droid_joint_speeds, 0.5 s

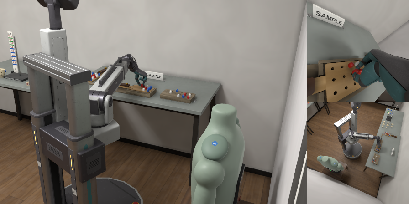R joints -28 99 65 -30 -76 54, 631 224 852, 0 0 -100, 91 -42 0, 0, tips 15 37 121, 16 63 122, 7 32 71, -8 28 65, -17 31 57. Torso joints 465. Base. Camera -931 -1347 1673, 67 62 -40, 69 -73 2

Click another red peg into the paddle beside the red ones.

[0.00, -0.01, -0.002, 0.00, 0.01, 0.00, 1.00, 0.000, 0.000, 0.000, 0.000, 0.000, 0.000, 0.000, 0.000, 0.000, 0.000, 0.000, 0.000, 0.000, 0.000, 0.000, 0.000, 0.000, 0.000, 0.000]
